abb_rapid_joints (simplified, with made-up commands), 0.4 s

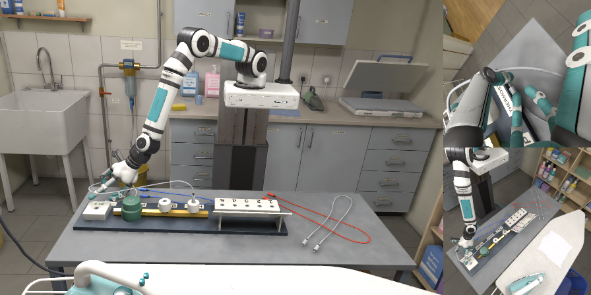R joints 46 68 86 -104 21 -31, 466 -547 31, 8 -59 -80, 12 80 -58, 30, tips 0 -24 146, 113 -37 129, 13 19 146, -14 19 146, -111 -36 131. Torso joints 892. Base. Camera 1527 -186 706, -91 5 -40, 3 100 6
MoveAbsJ [45.9,67.6,86.5,-103.9,21.5,-31.5], v10, fine, tool0;
g_MoveTo 30.4;
Set_thumb [0.0,-23.6,146.4];
Set_index [113.2,-36.6,128.6];
Set_middle [13.4,18.5,146.1];
Set_ring [-13.8,18.6,146.1];
Set_little [-110.9,-36.2,131.0];
Set_torso [892.0];
Set_base [0.0,0.0,0.0];

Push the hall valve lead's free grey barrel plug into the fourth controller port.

MoveAbsJ [42.7,68.9,90.4,-109.6,34.1,-24.2], v80, fine, tool0;
g_MoveTo 31.5;
Set_thumb [0.0,-24.1,146.4];
Set_index [112.6,-36.2,129.0];
Set_middle [13.2,18.4,146.3];
Set_ring [-13.6,18.8,146.2];
Set_little [-112.8,-36.9,129.0];
Set_base [-0.1,-0.1,0.0];
